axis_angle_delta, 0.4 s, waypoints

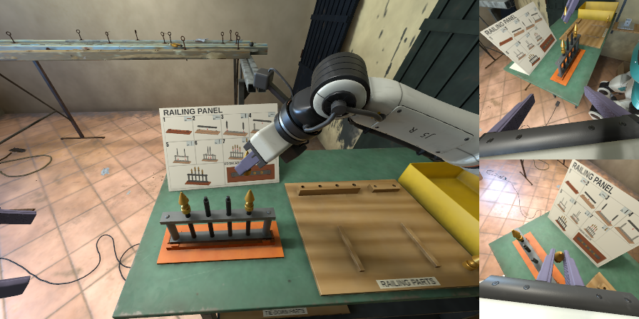R 488 -17 241, 39 41 -82, 73 -68 0, 21. L 303 351 231, 42 -56 -71, -80 -61 0, 128. Base. Camera 156 -1 527, 78 -1 -63, -1 -100 0

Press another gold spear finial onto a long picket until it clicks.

right position: -4.6 8.1 0.7; rotation: 0.02 -0.03 1.00 8.6; gripper: 0.0
left position: 0.0 0.0 0.0; rotation: -0.91 -0.27 -0.32 0.1
base: 0.0 0.0 0.0
